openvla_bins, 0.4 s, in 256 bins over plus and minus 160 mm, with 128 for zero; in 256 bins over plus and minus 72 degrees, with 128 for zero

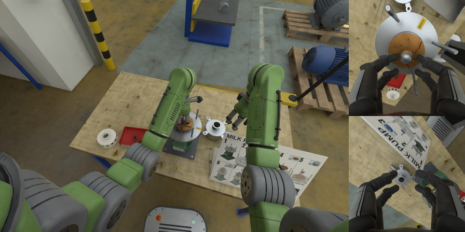R 272 27 698, 0 56 83, -88 40 -27, 36, tips 18 -26 147, 18 26 147, -18 26 147, -18 -26 146. L 29 13 780, 0 56 83, 20 81 -55, 36, tips 18 26 146, 18 -26 147, -18 -26 146, -18 26 146. Base. Head 6 56. Camera 1658, 0 -56 -83

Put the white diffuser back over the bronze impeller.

128 128 128 128 128 128 73 128 128 128 128 128 128 128 128 128 128 128 128 128 128 128 128 129 129 16 128 120 128 128 137 127 128 135 127 128 121 127 128 128 128 128 128
